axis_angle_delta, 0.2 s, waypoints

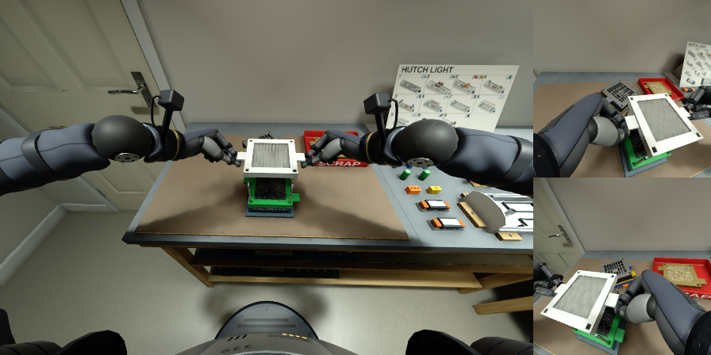R 454 -97 165, -2 72 -69, 100 -2 -5, 0, tips 15 39 125, 17 51 125, 7 44 74, -10 40 66, -21 39 59. L 458 74 166, -5 -72 -69, -100 1 6, 0, tips 15 -39 125, 17 -52 125, 6 -44 72, -10 -40 65, -21 -39 58. Base. Head 0 48. Camera 129 0 465, 67 0 -74, 0 -100 0

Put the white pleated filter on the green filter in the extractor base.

right position: -0.4 -0.1 -1.1; rotation: 0.00 1.00 0.00 0.5; gripper: 0.0; thumb: 0.0 0.3 -0.1; index: -0.1 0.1 0.0; middle: 0.0 0.0 0.0; ring: 0.0 0.0 0.0; little: 0.0 0.0 0.0
left position: -0.4 0.1 -1.4; rotation: -0.03 0.81 -0.59 0.5; gripper: 0.0; thumb: 0.0 -0.2 -0.1; index: 0.0 0.2 0.0; middle: 0.0 0.0 0.0; ring: 0.0 0.0 0.1; little: 0.0 0.0 0.1
base: 0.0 0.0 0.0
